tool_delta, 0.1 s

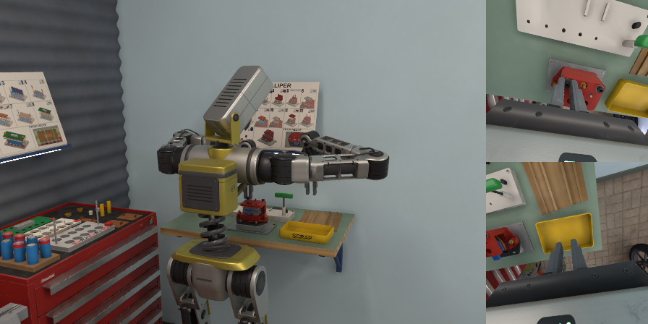R 257 470 1743, 5 99 13, 93 0 -37, 17. L 14 527 1900, 0 100 0, 92 0 -39, 11. Base. Camera 651, 0 20 98, 100 1 0

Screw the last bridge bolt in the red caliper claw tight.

R500500500 L499500500500499559489 B500500500
